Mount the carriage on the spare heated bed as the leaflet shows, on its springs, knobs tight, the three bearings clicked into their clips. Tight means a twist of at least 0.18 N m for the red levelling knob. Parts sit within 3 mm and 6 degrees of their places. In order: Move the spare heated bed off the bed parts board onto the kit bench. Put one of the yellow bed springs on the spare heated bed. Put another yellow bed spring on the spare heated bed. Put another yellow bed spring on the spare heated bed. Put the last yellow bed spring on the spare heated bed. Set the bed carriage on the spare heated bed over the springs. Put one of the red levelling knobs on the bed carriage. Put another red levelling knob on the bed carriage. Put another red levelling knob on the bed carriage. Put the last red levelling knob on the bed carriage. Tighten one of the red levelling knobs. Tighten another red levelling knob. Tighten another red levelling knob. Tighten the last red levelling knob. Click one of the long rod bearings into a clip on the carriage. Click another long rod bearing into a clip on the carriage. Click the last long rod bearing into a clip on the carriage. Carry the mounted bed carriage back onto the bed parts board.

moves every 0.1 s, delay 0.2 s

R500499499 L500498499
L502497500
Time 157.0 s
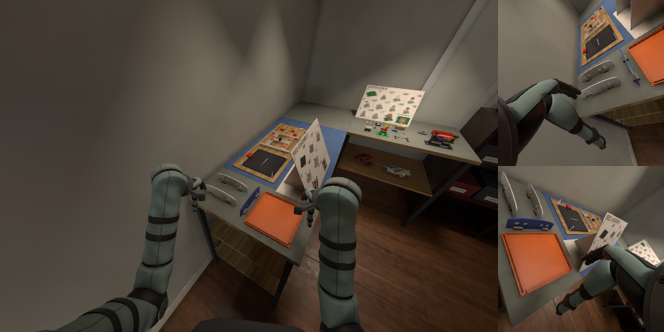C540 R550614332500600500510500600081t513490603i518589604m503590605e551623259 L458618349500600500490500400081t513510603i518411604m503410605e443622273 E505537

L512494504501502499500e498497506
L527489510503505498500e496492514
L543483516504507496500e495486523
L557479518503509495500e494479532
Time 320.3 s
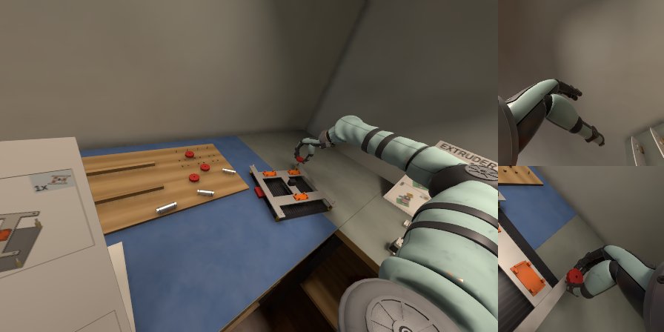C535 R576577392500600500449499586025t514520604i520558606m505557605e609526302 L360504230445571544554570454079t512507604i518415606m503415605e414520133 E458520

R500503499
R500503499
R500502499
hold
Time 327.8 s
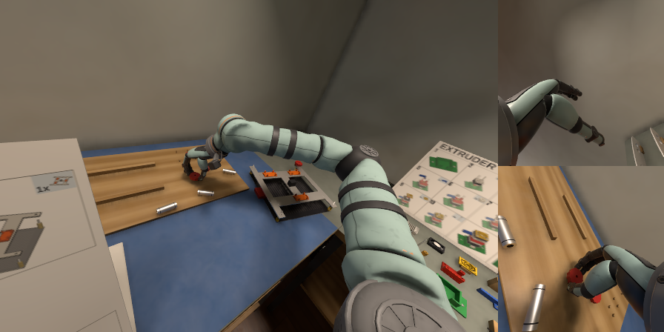C535 R482584349500600501410499544025t513521604i520559605m505558605e577538327 L360505230445571544554570454079t512507604i518415606m503415605e414520133 E458520

R523468510
R538477518
R551489525500501500500
R557497529
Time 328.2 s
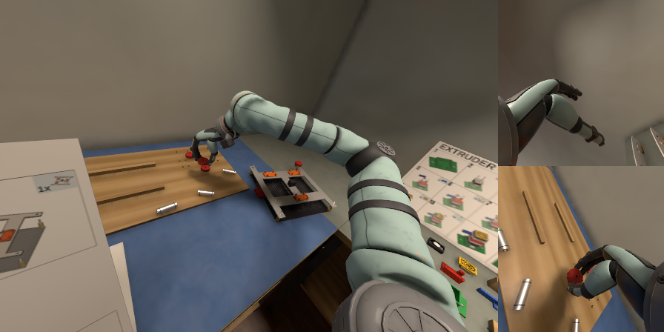C535 R489570352500600501410499543025t513521604i520559605m505558605e581533325 L360505230445571544554570454079t512507604i518415606m503415605e414520133 E458520

R559499529499501500500
R557499528499502500500
R553500526
R540504520501501499500
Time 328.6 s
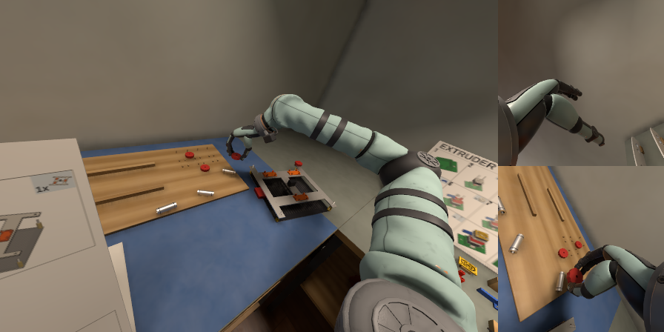C535 R513569365499600500411499545025t513521604i520559605m505558605e595531316 L360505230445571544554570454079t512507604i518415606m503415605e414520133 E458520

R522510511
R508510503t499508499
R502505500
hold
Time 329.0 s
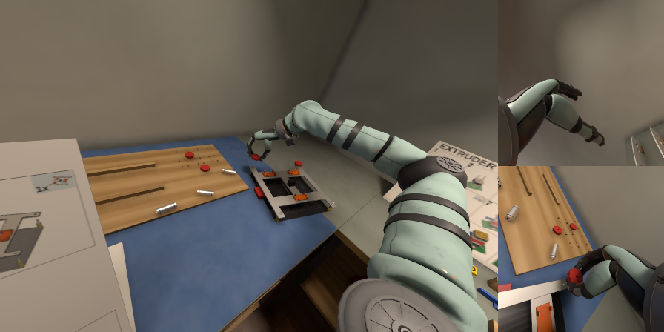C535 R528572372499600500411499546025t513521604i520559605m505558605e601529311 L360505230445571544554570454079t512507604i518415606m503415605e414520133 E458520

hold
hold
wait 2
R499498498
hold
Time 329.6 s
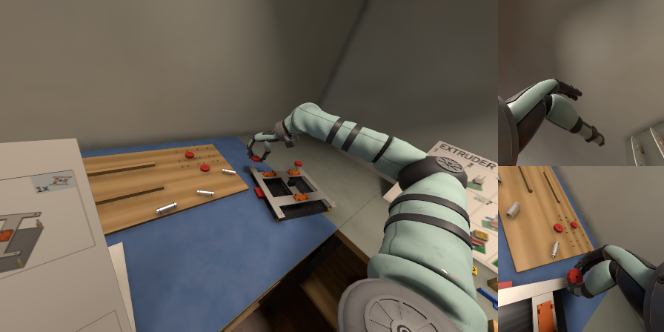C535 R528573372500600501411499546025t512521605i520559605m505558605e601529311 L360505230445571544554570454079t512507604i518415606m503415605e414520133 E458520

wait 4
Rt501508498
hold
hold
R501504501
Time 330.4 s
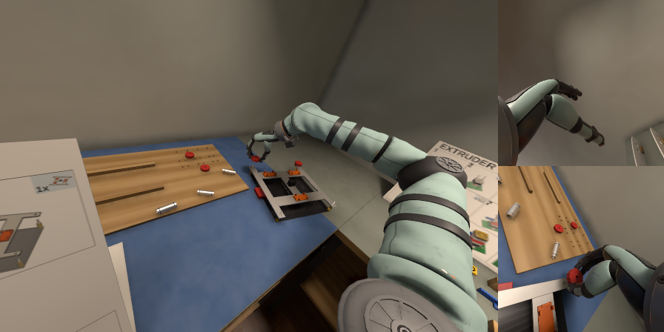C535 R527573372500600501411499546025t512521605i520559605m505558605e601529311 L360505230445571544554570454079t512507604i518415606m503415605e414520133 E458520

R501510502
R501510501
R501507500
R501505499
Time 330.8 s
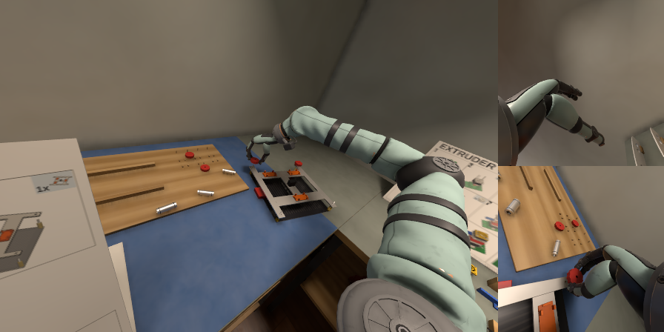C535 R528576373500600501411499546025t512521604i520559605m505558605e601530311 L360505230445571544554570454079t512507604i518415606m503415605e414520133 E458520

R500503499
R500503499
R501504499
hold
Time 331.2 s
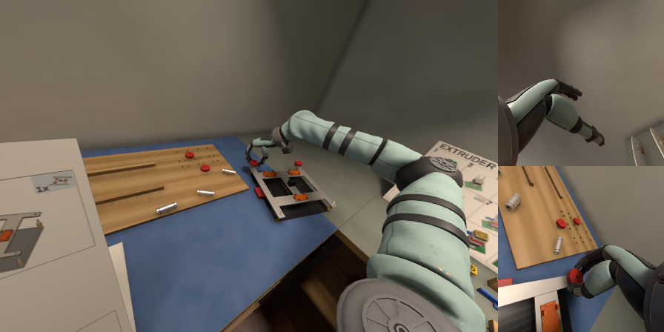C535 R527579373500600501411499546025t512521604i520559605m505558605e601530312 L360505230445571544554570454079t512507604i518415606m503415605e414520133 E458520

R501503500
hold
hold
R501498500
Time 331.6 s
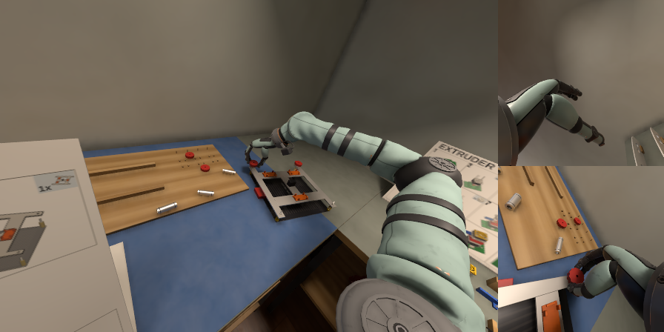C535 R527579373500600501411499546025t513521604i520559605m505557605e601530312 L360505230445571544554570454079t512507604i518415606m503415605e414521134 E458520

R501494500
R502495501
hold
R502499499
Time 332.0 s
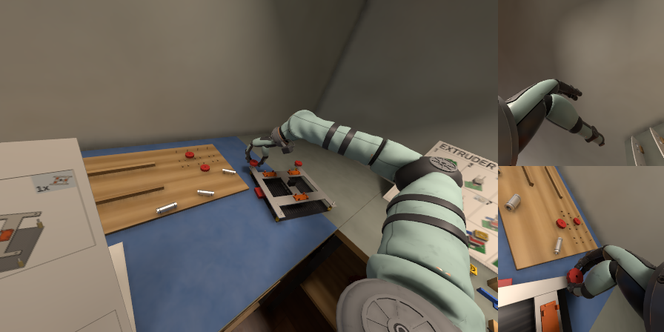C535 R528578373500600501411499546025t513521604i520559605m505558605e601530312 L360505230445571544554570454079t512507604i518415606m503415605e414520133 E458520

R501502499
R501504499
R500504499
hold
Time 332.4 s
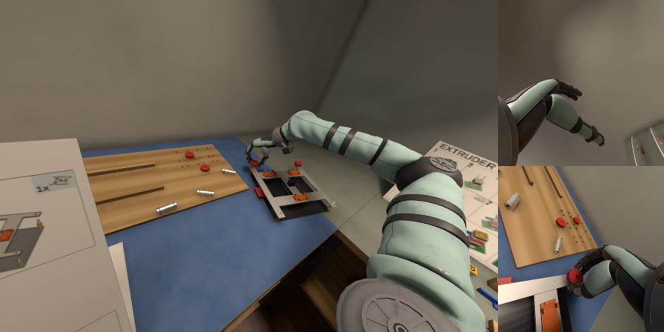C535 R528579373500600501411499546025t513521604i520559605m505558605e601530312 L360505230445571544554570454079t512507604i518415606m503415605e414520134 E458520

R501499499
hold
hold
Rt501506499i500497499m500496498
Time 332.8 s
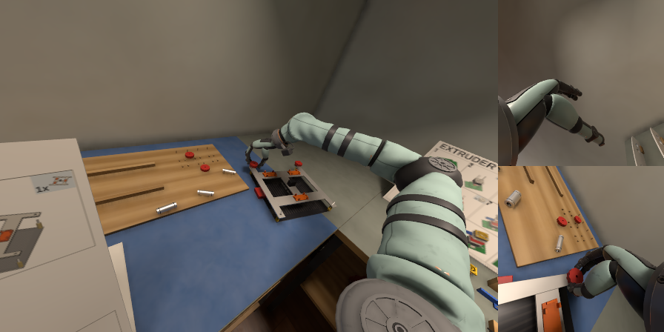C535 R528580373500600501411499546025t513521604i520559605m505558605e601530312 L360505230445571544554570454079t512507604i518415606m503415605e414520133 E458520

Rt500502500i500499500m500499500
Rt500499500i500501500m500501500
Rt500499500i500501500m500501500
Rt500498500i500502500m500502500
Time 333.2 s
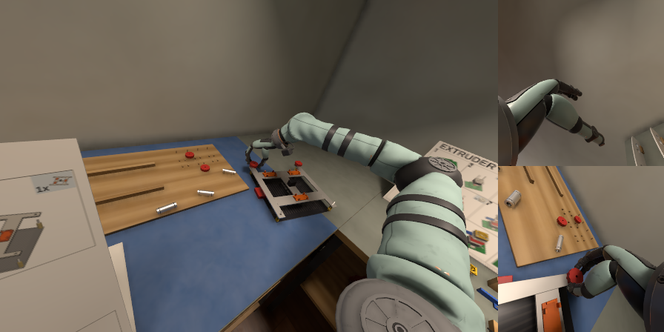C535 R528580373500600501411499546026t513520605i520559605m505558605e601530312 L360505230445571544554570454079t512507604i518415606m503415605e414520133 E458520

Rt500498500i500503500m500503500
Rt500494500i500506500m500507500
Ri500504500
hold
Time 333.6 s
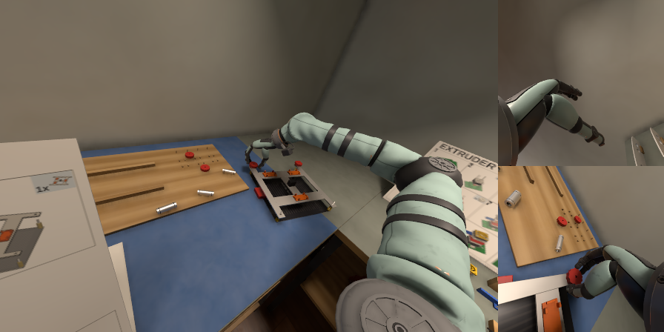C535 R528580373500600501411499546031t513518605i520562605m505561606e601530312 L360505230445571544554570454079t512507604i518415606m503415605e414520133 E458520

Rm500501500
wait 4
R500497499
R500491499
R498485498500499500500
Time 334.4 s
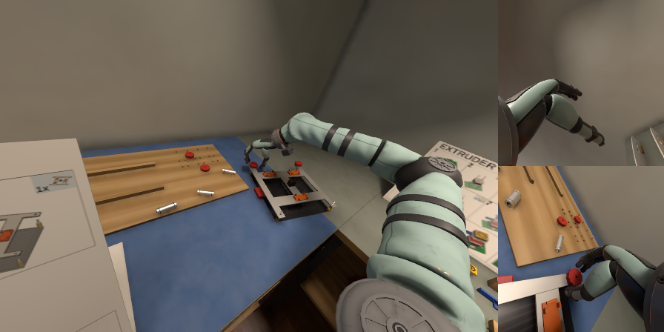C535 R528580373500600501411499546040t513513605i520565605m506566606e601530312 L360505230445571544554570454079t512507604i518415606m503415605e414520133 E458520

R485484495500495500500
R469486492500490500500
R456491489500485500500e472508522
R447496487500481500500e464508525
